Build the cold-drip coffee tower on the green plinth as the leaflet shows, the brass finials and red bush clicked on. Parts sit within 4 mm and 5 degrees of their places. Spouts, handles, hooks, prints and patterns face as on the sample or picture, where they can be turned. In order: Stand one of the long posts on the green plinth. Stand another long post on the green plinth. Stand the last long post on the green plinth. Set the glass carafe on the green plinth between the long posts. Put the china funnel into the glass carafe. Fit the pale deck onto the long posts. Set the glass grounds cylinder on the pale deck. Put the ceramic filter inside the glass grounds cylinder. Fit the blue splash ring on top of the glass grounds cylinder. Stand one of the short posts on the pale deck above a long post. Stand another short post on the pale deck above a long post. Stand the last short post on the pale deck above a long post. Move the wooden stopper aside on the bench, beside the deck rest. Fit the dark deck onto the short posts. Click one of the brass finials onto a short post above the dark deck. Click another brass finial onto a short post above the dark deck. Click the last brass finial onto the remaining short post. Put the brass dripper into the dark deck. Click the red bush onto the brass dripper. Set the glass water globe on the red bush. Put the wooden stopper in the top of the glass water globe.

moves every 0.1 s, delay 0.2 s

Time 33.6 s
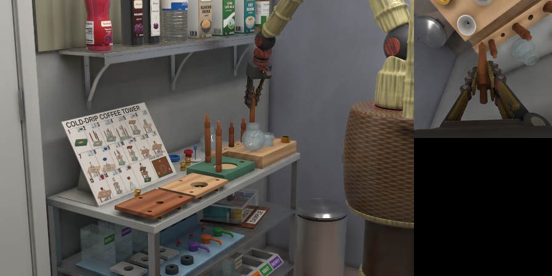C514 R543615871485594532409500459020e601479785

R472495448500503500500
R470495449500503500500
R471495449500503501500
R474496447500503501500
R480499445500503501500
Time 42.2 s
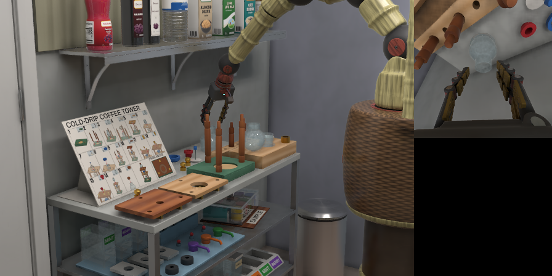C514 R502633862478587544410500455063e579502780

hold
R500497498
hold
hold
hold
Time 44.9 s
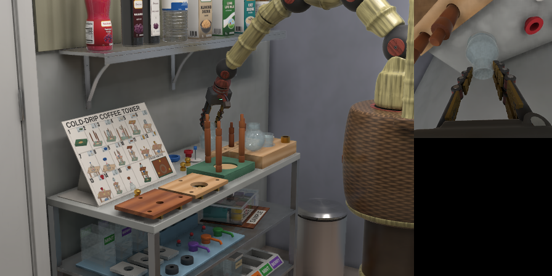C514 R499636865477586545411500455045e577506782

R497456458504495502500
R498459456504495502500
R502461454503494502500
R505462453502494501500
R510464453501494501500
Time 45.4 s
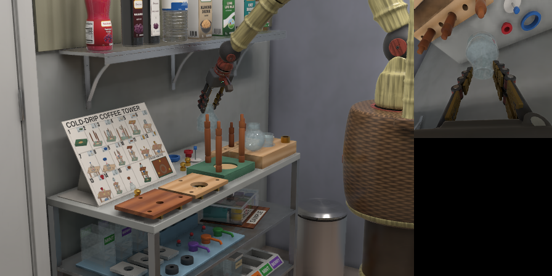C514 R497614847470581550414500448045e585489766

R514466453500495500500
R519469451498495499500
R521472451497495498500
R522477450497496497500
R522482448497496497500
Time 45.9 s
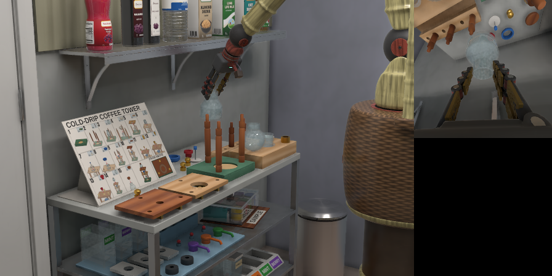C514 R502596823464580548420500440045e598473750

R520490446497496497500
R517498444497497498500
R512510445497498498500
R507522449498498499500
R504536460499498499500
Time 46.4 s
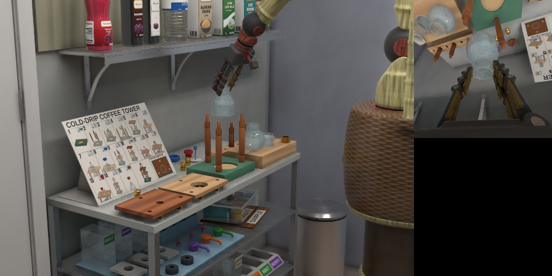C514 R512589797464583542424500435045e610462737

R502547472499498499500
R502553486498497499500
R502556497498496500500e475533509
R502553504498496500500
R501548505499496499500
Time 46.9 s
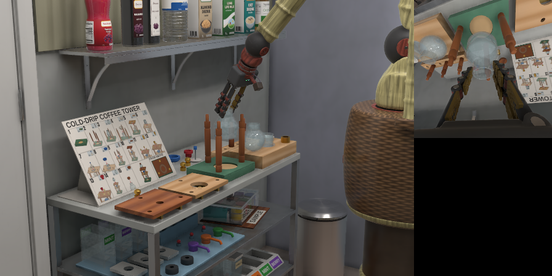C514 R513608779465585539426501433045e607472732

R499534505499496499500
R500522502
R501508501
R502502500
hold
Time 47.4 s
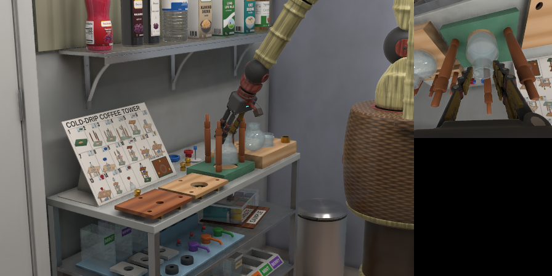C514 R513630780464586535431500428045e599487736

hold
hold
hold
R502498501
R503498502
